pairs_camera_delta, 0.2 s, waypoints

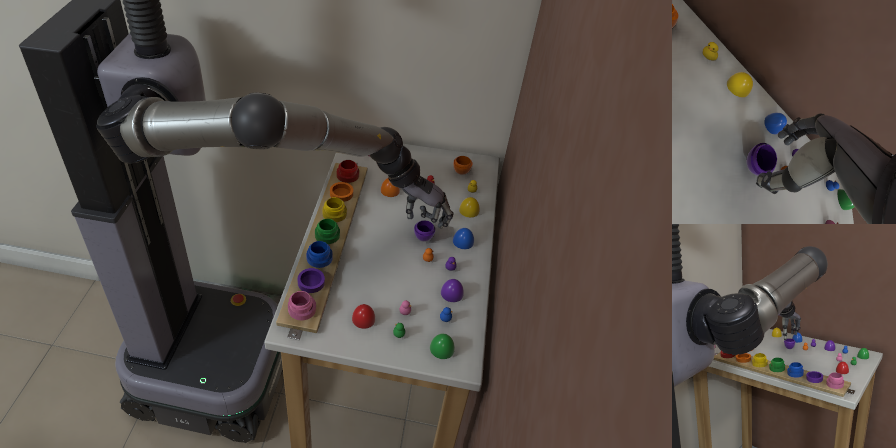R 189 -13 1327, 0 71 70, 95 22 -22, 52, tips 12 7 105, 20 72 105, 5 72 105, -9 33 55. Base. Camera 1796, 0 -72 -70

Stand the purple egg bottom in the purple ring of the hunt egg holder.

position x=+0 y=+10 z=+10 rotation rx=+0.1 ry=+0.2 rz=-0.2 grip=+1 thumb thumb_x=+0 thumb_y=+0 thumb_z=+0 index index_x=+0 index_y=+0 index_z=+0 middle middle_x=+0 middle_y=+0 middle_z=+0 ring ring_x=+0 ring_y=+0 ring_z=+0 | base forward=+0 left=+0 turn_left=+0.0
